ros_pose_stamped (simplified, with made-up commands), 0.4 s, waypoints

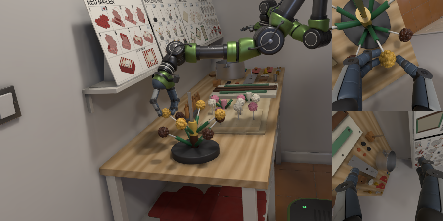R 458 -506 308, 68 -52 -52, 41 -31 86, 126, tips 0 -75 146, 12 74 147, -12 74 147. L 643 470 165, -7 30 -95, 53 82 21, 31, tips 0 25 145, 12 -22 146, -12 -23 146. Base. Camera 191 1496 507, 38 -88 -29, -92 -36 -12
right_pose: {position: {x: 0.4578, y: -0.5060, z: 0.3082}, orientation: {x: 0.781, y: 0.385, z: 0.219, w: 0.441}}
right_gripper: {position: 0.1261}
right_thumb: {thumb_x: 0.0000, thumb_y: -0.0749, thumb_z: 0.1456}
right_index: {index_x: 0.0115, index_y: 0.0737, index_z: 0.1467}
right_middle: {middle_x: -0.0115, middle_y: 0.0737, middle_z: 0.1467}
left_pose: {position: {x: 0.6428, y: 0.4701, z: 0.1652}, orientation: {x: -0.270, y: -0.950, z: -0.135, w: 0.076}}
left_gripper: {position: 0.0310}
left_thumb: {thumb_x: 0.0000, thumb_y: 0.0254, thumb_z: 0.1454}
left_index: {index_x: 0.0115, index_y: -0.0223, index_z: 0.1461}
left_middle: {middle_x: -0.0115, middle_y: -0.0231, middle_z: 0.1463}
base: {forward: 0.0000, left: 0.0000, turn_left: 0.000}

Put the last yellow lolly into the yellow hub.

right_pose: {position: {x: 0.4577, y: -0.5059, z: 0.3084}, orientation: {x: 0.780, y: 0.386, z: 0.218, w: 0.441}}
right_index: {index_x: 0.0115, index_y: 0.0736, index_z: 0.1468}
right_middle: {middle_x: -0.0115, middle_y: 0.0736, middle_z: 0.1468}
left_pose: {position: {x: 0.6430, y: 0.4702, z: 0.1643}, orientation: {x: -0.269, y: -0.951, z: -0.133, w: 0.078}}
left_gripper: {position: 0.0417}
left_thumb: {thumb_x: 0.0000, thumb_y: 0.0319, thumb_z: 0.1456}
left_index: {index_x: 0.0115, index_y: -0.0289, index_z: 0.1465}
left_middle: {middle_x: -0.0115, middle_y: -0.0303, middle_z: 0.1468}
base: {forward: -0.0001, left: 0.0000, turn_left: 0.000}
